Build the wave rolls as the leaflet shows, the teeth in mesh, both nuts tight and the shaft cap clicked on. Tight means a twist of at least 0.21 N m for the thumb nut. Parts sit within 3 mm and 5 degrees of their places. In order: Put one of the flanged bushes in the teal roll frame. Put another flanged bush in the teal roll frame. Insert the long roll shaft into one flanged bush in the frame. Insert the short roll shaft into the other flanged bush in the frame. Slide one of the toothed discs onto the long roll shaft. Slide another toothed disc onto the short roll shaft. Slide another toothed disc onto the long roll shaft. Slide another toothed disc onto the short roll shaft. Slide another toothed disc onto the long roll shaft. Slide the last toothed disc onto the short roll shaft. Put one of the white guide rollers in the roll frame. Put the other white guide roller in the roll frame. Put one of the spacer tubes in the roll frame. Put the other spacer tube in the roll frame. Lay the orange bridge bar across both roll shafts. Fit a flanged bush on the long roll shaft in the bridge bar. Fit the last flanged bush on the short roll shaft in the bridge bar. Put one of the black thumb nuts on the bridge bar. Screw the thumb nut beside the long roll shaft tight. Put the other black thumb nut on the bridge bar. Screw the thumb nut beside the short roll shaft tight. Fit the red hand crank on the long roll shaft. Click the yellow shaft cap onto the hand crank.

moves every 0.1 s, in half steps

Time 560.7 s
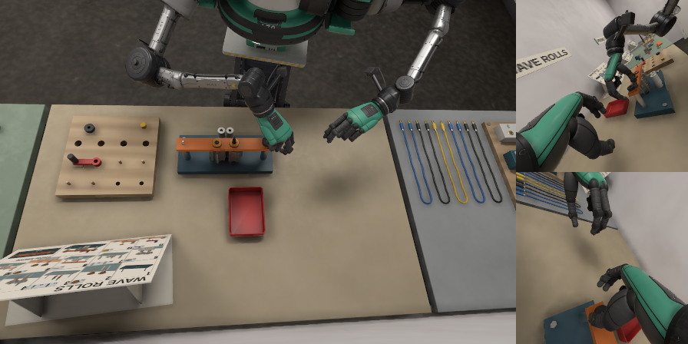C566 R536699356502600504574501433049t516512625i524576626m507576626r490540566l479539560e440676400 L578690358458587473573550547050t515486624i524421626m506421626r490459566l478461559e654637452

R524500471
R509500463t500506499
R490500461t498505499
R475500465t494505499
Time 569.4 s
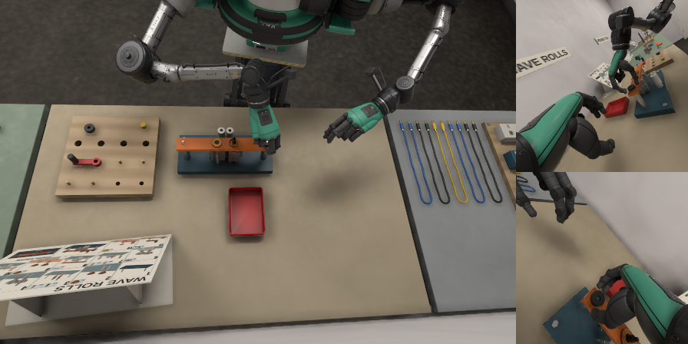C566 R527699357502600504538503408038t514520624i524573626m507573625r490541561l478540554e436670398 L578690358458587473573550547050t515486624i524421626m506421626r490459566l478461559e654637451

R500480502t501497500i500503500m499504500
R494462501i500503500r500499504l500499504
R466458494500494500500m500502500l500500502
R431466488500488500500
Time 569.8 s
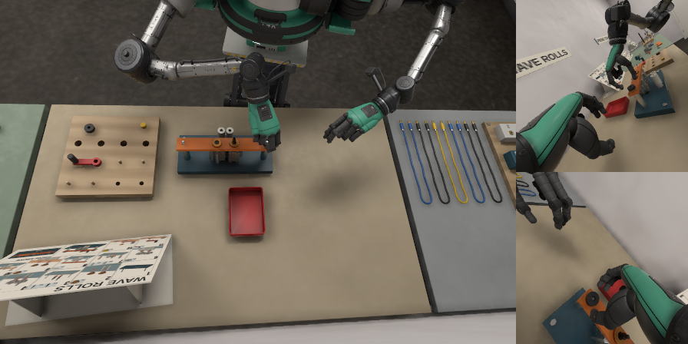C566 R525693357502600504540503408044t515518624i524576626m506576625r490540566l478539559e434667397 L578690358458587473573550547050t515486624i524421626m506421626r490459566l478461559e654637451

R404478484500484500500e416468551
R391488485500484500500
R388492488500482500500
R387496491500482500500
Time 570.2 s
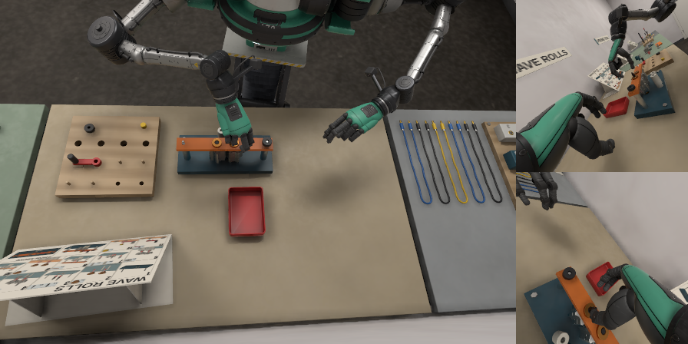C566 R504690354501600503550502414044t515517624i524576626m506576625r490540566l479539559e417661410 L578690358458587473573550547050t515486624i524421626m506421626r490459566l478461559e654637452

R387500493500482500500
R388502497500482500500
R386502499500482500500
R385504501500482500500
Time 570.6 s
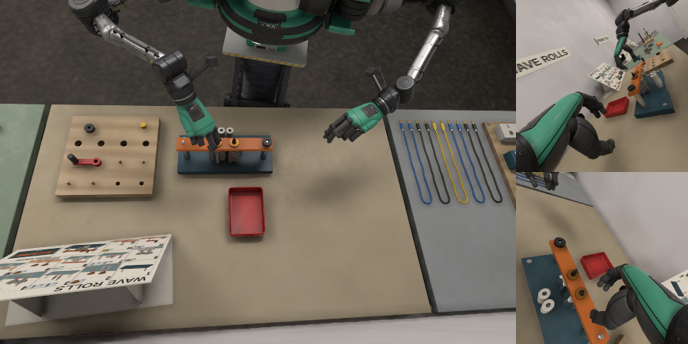C566 R480690353500600503561502421044t515517624i524576626m506576625r490540566l479539559e405653428 L578690358458587473573550547050t515486624i524421626m506421626r490459566l478461559e654637452

R386506505498482500500
R389508509498482500500
R390510513500480500500
R388510515500480500500
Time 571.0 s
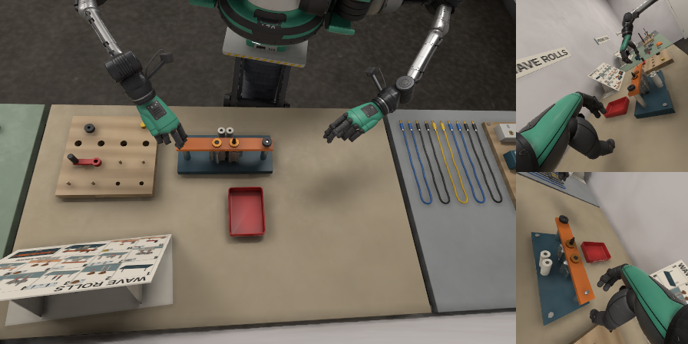C566 R456692354500600502571501430044t515517624i524576626m506576625r490540566l479539559e400645443 L578690358458587473573550547050t515486624i524421626m506421626r490459566l478461559e654637452

R389512517500480500500
R390514521500482500500
R391516525500482500500
R391516527498480500500
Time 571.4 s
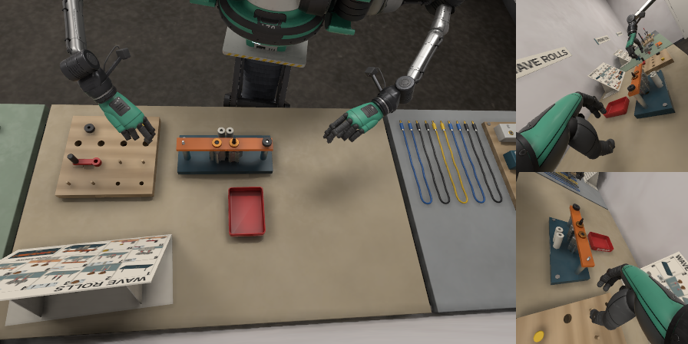C566 R433694359500600501580501440044t515517624i524576626m506576625r490540566l479539559e399638452 L578690358458587473573550547050t515486624i524421626m506421626r490459566l478461559e654637451

R392520531500480500500
R393522532500482500500
R396524536500482502500
R398528537499482502500
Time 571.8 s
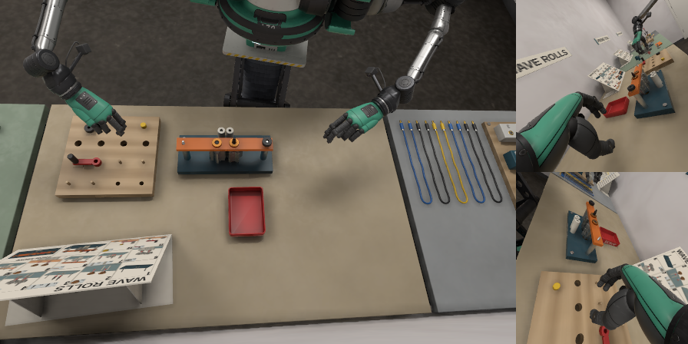C566 R411699365500600500587500451044t515517624i524576626m506576625r490540566l479539559e399636455 L578690358458587473573550547050t515486624i524421626m506421626r490459566l478461559e654637451

R401534541498482500500
R407538539500482500500
R420542536500484502500
R435546530500488502500
